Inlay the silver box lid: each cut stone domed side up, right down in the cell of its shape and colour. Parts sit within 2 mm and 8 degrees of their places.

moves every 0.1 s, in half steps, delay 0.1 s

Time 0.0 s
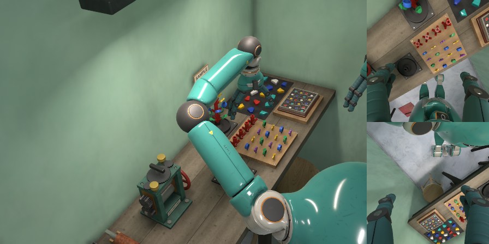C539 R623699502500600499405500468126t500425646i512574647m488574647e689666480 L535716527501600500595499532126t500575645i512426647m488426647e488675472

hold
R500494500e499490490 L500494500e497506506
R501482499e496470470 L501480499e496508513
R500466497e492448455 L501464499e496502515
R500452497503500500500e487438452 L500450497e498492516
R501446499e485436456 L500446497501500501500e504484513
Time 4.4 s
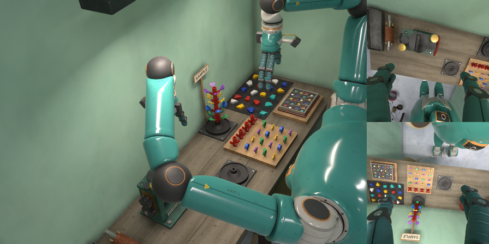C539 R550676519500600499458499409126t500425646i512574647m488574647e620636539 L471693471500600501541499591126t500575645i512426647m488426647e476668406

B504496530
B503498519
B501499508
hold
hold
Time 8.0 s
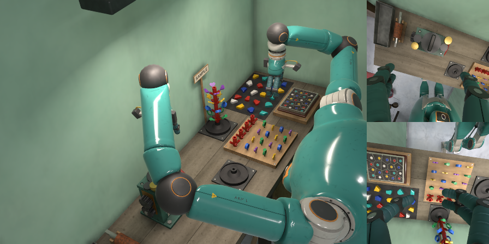C539 R563724559500600499459499409049t500467636i512532635m488532635e625698578 L468693464500600501534499594126t500575645i512426647m488426647e479667397

R532544564501502499500e558512477
R532542564501504499500e554502475
R532538561e550490474
R532534561501504499500e541484477
R532530561e537480478
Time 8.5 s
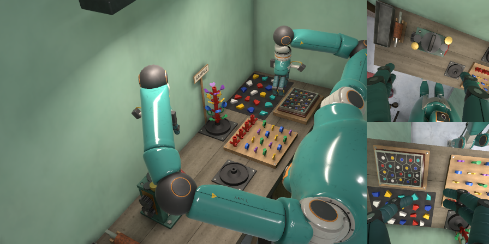C539 R571736576500600499456499410055t500464634i512535635m488535635e641700572 L468693464500600501534499594126t500575645i512426647m488426647e479668397

R530528563503502500500e529476481
R530524563503504500500e521486485
R530520560
R526516550500502500500
R518510536500502500500
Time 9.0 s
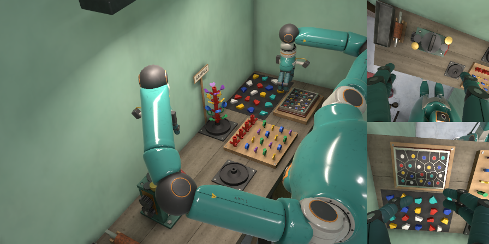C539 R579742592500600500453500412055t500464634i512535635m488535635e648697567 L468693464500600501534499594126t500575645i512426647m488426647e479668397

R511506520
R504502507
hold
hold
R493496513t500505495i500495496m500495496
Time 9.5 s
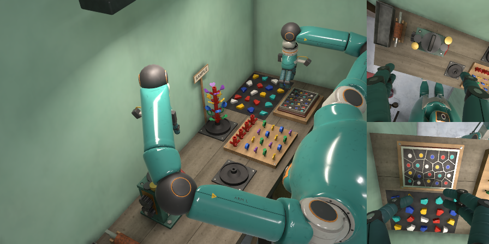C539 R581743596500600500452500412055t500464634i512535635m488535635e648697567 L468693464500600501534499594126t500575645i512426647m488426647e479668397

R485494528500496500500
R474510551500494500500i500495496m500495496
R466530569500492503500i500496499m500496499
R462552579500490503500
R463570580500490500500t500501500i500498500m500498500
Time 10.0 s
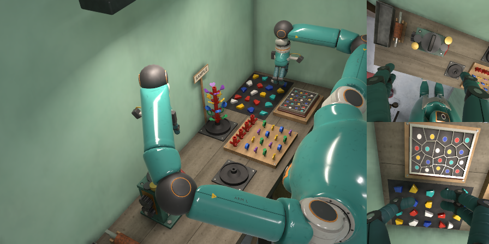C539 R574747608499600499457499410043t500469629i512529631m488529631e641695571 L468693464500600501534499594126t500575645i512426647m488426647e479668397

R462578579500490500500t500502500
R464574574501490501500
R471558559
R482540539501496501500
R491520520
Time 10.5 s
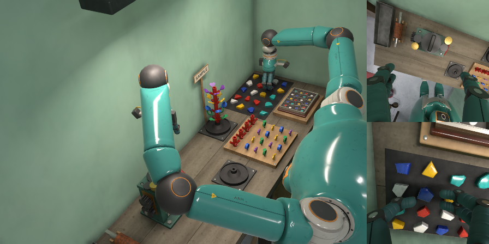C539 R565765627499600498463498407040t500471629i512528631m488528631e621689578 L468693464500600501534499594126t500575645i512426647m488426647e479668397

R498506507
R500502500501500501500
hold
R500500500
R500500500t500504500i500496500m500496500
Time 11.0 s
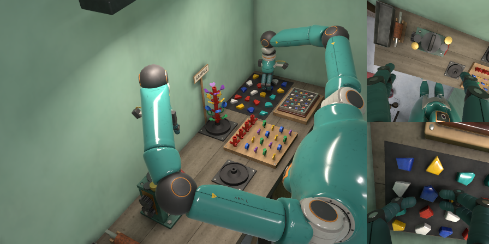C539 R565767628498600499464498407040t500471629i512528631m488528631e617687578 L468693464500600501534499594126t500575645i512426647m488426647e479668397

R499508499t500505500i500495500m500495500
R499516496500502500500i500495500m500495500
R500512497t500503500i500495500m500495500
Rt500502500i500495500m500495500
Rt500502500i500495500m500495500
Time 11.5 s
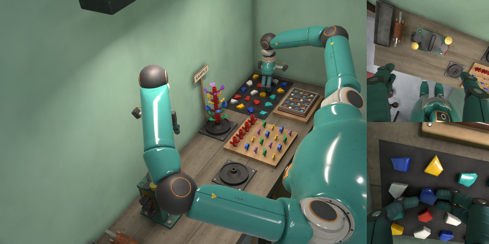C539 R565769628498600499463498407029t500476629i512522631m488522631e616687578 L468693464500600501534499594126t500575645i512426647m488426647e479668397

Rt500498500i500498500m500495500
R499500501i500500499m500495500
Rm500495500
Rm500495500
Rt500502500m500499500
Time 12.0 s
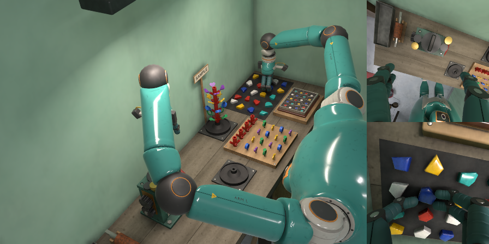C539 R565769628498600499463498407027t500474629i512521630m488515631e616687578 L468693464500600501534499594126t500575645i512426647m488426647e479668397

Rt500505499i500498500m500499499
Rt500507498i500496499m500498498
Rt500507498m500496497
Rt500505498
hold
R501498499499498501500m500496498
R506486492499484501500
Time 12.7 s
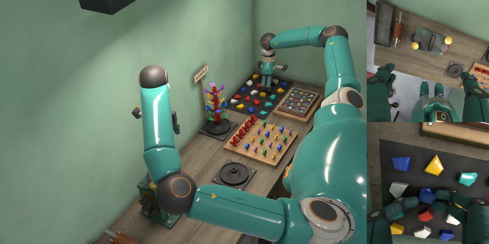C539 R565769628498600499463498407026t500475630i512521631m488516631e616687578 L468693464500600501534499594126t500575645i512426647m488426647e479668397

R512472483500466500500e541516494
R522454471500438500500e561524488
R532444461500414500500e572532483
R535444455500402500500e565528481
R536454454500400500500t500506497e560522478
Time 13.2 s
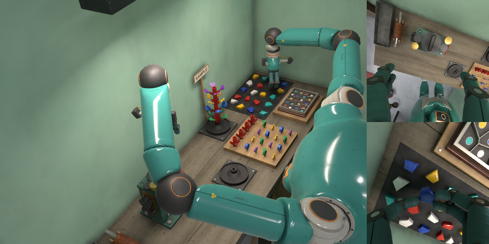C539 R569759622497600498507499400026t500475630i512521631m488516631e628692576 L468693464500600501534499594126t500575645i512426647m488426647e479667397

R535472452500398500500i500495498m500495497
R535492452500398500500t500507497
R535502452499398499500
R535500452499398499500
R535500452500398500500
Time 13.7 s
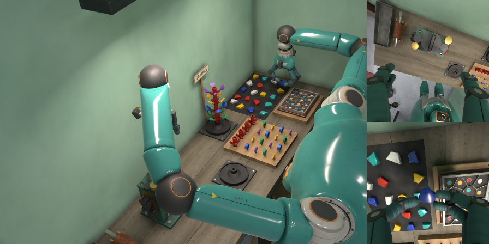C539 R579753609498600498585501447026t500475630i512521631m488516631e643699570 L468693464500600501534499594126t500575645i512426647m488426647e479668397

R535500452500396500500
R535500452499398501500
R535502452497398500500
R535504452500398500500
R533506451500396500500
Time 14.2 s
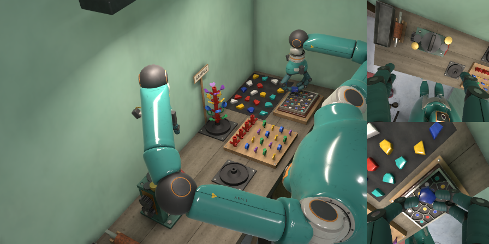C539 R588753596498600498592503539026t500475630i512521631m488516631e655704562 L468693464500600501534499594126t500575645i512426647m488426647e479667397

R533510454500398500500
R532512458500404500500
R523510466499426501500
R516508476497452500500
R509504489499478499500t500506498m500496498
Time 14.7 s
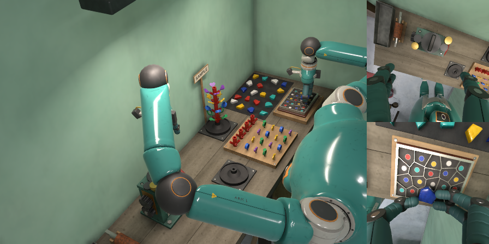C539 R597756584498600498529502596026t500475630i512521631m488516631e664708552 L468693464500600501534499594126t500575645i512426647m488426647e479667397

Rt500505498i500496499
R500500500500500500500
hold
hold
R500508500501504501500
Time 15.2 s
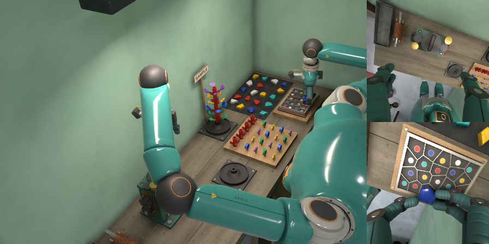C539 R598756583499600498519502598026t500475630i512521631m488516631e665709551 L468693464500600501534499594126t500575645i512426647m488426647e479667397

R500516500501506501500e507500493
R500518500501504501500
R500516500
R500510500
hold
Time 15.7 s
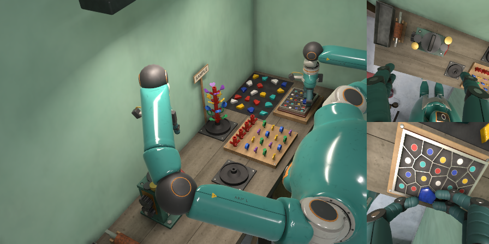C539 R598760583498600499522502597026t500475630i512521631m488516631e666709550 L468693464500600501534499594126t500575645i512426647m488426647e479667397

hold
Rt500503499i500498499m500498499
Rt500501500i500499500m500500501
R500498500t500498500i500502500m500502500
Rt500497500i500503500m500503500
Rt500495500i500505500m500506500
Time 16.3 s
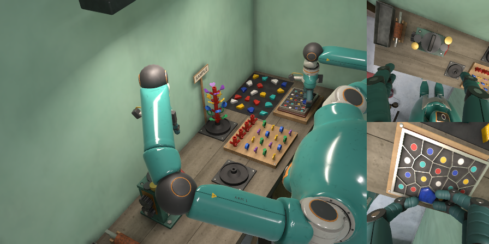C539 R598760583498600499522502597026t500475630i512521631m488516632e666709550 L468693464500600501534499594126t500575645i512426647m488426647e479667397

Rt500498500m500509500
Rt500500499m500507499
hold
R490498501500498500500t500504499i500497499m500499499
R474492505500492500500t500504500
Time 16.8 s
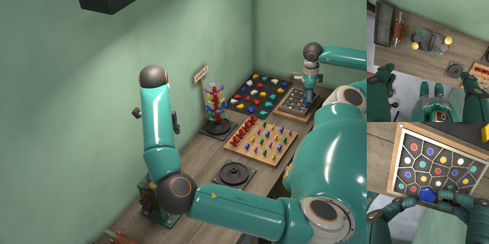C539 R598760583498600499522502597036t500472629i512526631m488525631e666709550 L468693464500600501534499594126t500575645i512426647m488426647e479667397

R446488511500482500500
R416486517500472500500i500499500
R395490521500466500500
R388494522500462500500
R388498522500462500500
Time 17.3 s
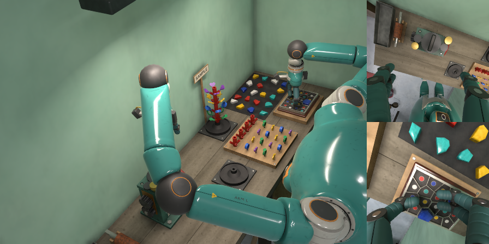C539 R581757586498600498503502600030t500476629i512523630m488523630e653705564 L468693464500600501534499594126t500575645i512426647m488426647e479667397

R388500522500462500500
R388502522501462501500
R388506522501462501500
R389520521500464500500
R391536522500464500500
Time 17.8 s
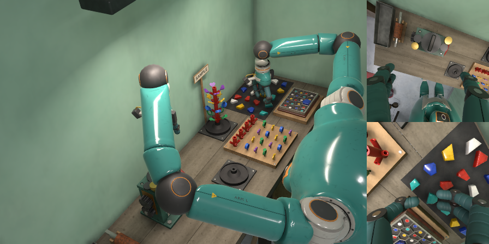C539 R551757592499600498468502595030t500476629i512523630m488523630e624692578 L468693464500600500534500594126t500575645i512426647m488426647e479667397

R408542520501468501500e364424490
R433536515500478503500
R463526505500488503500
R486510503500494503500
hold
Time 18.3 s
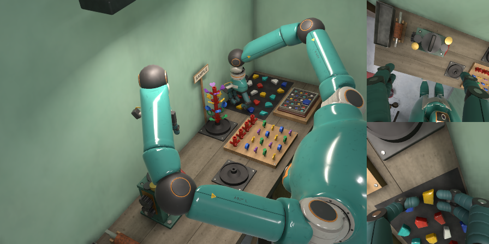C539 R529766597500600499447501585030t500476629i512523630m488523630e593675576 L468693464500600500534499594126t500575645i512426647m488426647e479667397

hold
hold
R500510500t500504500i500495500m500495500
R501518499
Ri500495500m500495500
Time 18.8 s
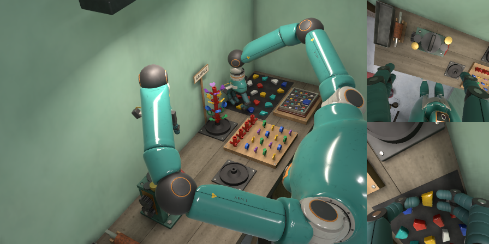C539 R529767597499600498446501584028t500477629i512522631m488522630e593675576 L468693464500600501534499594126t500575645i512426647m488426647e479667397

Rt500503500i500495500m500495500
Ri500495500m500495500
Rt500503500i500495500m500495500
Rt500504500i500495500m500495500
Rt500500499i500499499m500499500
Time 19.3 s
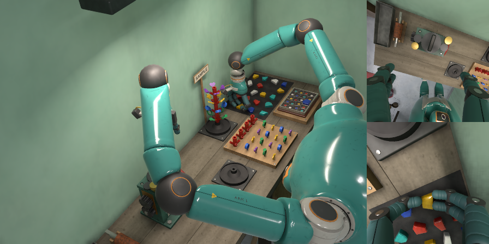C539 R529768597499600498446501584017t500481630i512515631m488515630e592676576 L468693464500600501534499594126t500575645i512426647m488426647e479667397

R503500500501504499500t500502498i500498498m500499499
R516488499501518499500t500504497i500496498m500497498
R534470498500536500500t500505497i500496498
R564454494500566500500m500496498
R589444491500590500500t500506498i500495498m500495498
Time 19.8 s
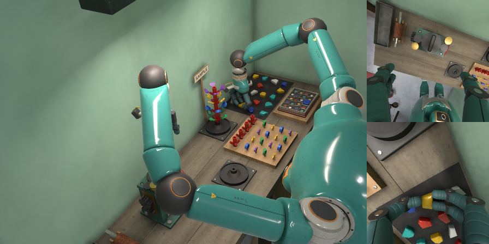C539 R533765596499600499458501591016t500481630i512515631m488514631e598676577 L468693464500600501534499594126t500575645i512426647m488426647e479667397

R599446490500604500500e633594502
R602456493500608500500t500506497e612580486
R605472493499610499500e601566475
R605488493499610499500e592552466
R605498493499610499500
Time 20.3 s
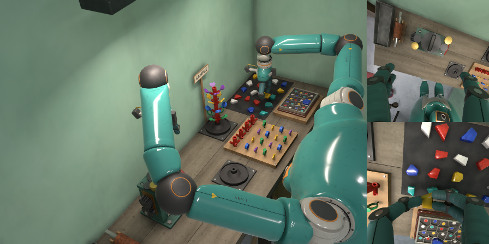C539 R558753594498600499547502588016t500481630i512515631m488514631e632698576 L468693464500600501534499594126t500575645i512426647m488426647e479667397

R605502493500610497500
R602500493500610497500
R603502492499608499500e577502442
R601508492500608500500e574490436
R595512491500602500500e566500436
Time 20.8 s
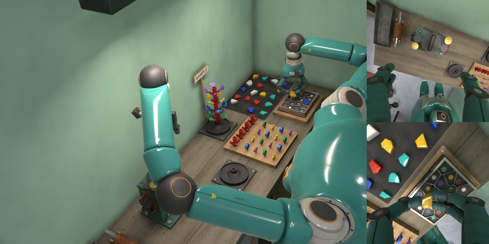C539 R586753592498600499600502506016t500481630i512515631m488514631e654706562 L468693464500600501534499594126t500575645i512426647m488426647e479668397

R572514494500578500500
R547510496500550500500
R524508499499524499500
R506502500499508499500
R500500500
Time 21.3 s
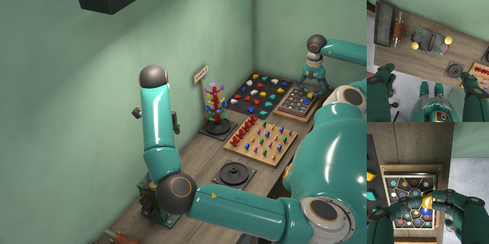C539 R603756591498600499585501447016t500481630i512515631m488514631e666708550 L468693464500600501534499594126t500575645i512426647m488426647e479667397

hold
hold
hold
R497508500
R499516499
R500518500
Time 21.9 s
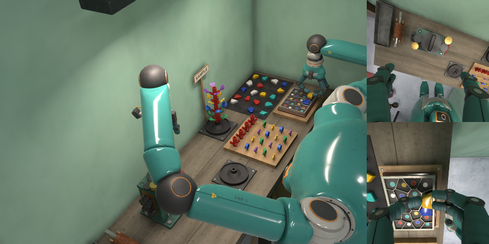C539 R603757591498600499584501446016t500481630i512515631m488514631e666708550 L468693464500600501534499594126t500575645i512426647m488426647e479667397

R500516500
R500510500
hold
hold
Rt500505498i500496498m500496498
